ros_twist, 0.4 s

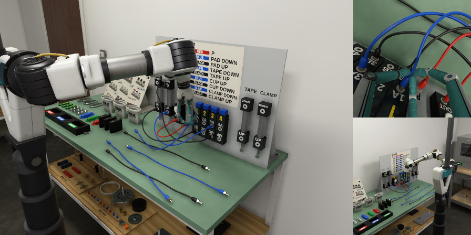R 698 -152 138, 24 0 -97, -2 100 -1, 6, tips 0 -11 201, 8 5 201, -6 5 201. Base. Camera -223 -933 668, 67 63 -38, 69 -72 1

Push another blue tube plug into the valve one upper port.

twist: {linear: {x: 0.023, y: 0.000, z: 0.003}, angular: {x: 0.00, y: 0.01, z: 0.00}}
gripper: {position: 0.017}
thumb: {thumb_x: 0.000, thumb_y: 0.049, thumb_z: -0.023}
index: {index_x: -0.064, index_y: -0.036, index_z: -0.036}
middle: {middle_x: 0.063, middle_y: -0.034, middle_z: -0.035}
cmd_vel: {linear: {x: 0.000, y: 0.000}, angular: {z: 0.000}}
